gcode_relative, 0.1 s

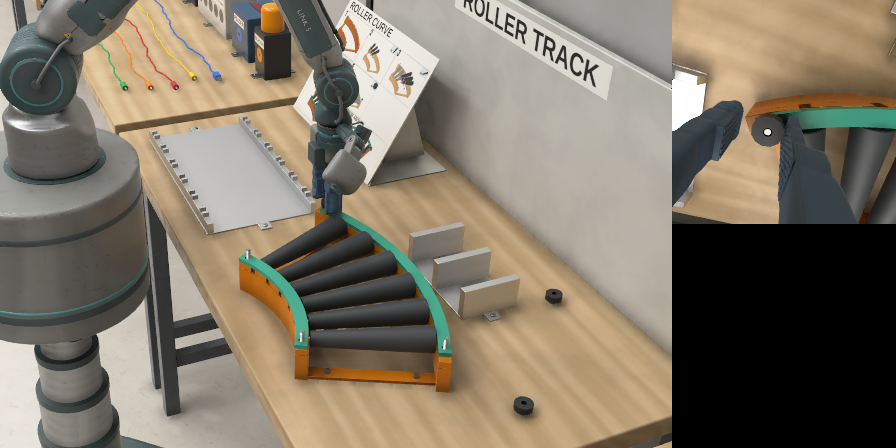R 444 -268 934, 0 0 -100, -27 -96 0, 41. Base. Camera -552 -1433 1838, 56 64 -52, 77 -64 3

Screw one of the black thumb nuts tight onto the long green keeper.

G91 G1 X1.8 Y-2.6 Z1.0 A0.0 B0.0 C6.0 S40.6
